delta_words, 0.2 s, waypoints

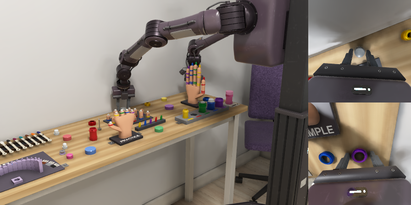R 224 590 1932, 0 100 0, -63 0 77, 64. L -166 580 1670, -7 97 25, 97 0 26, 40. Base. Camera 1364, 0 31 95, 100 1 0

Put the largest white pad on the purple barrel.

R right 0 tipaway 0 L right 0 close 14 B500500500
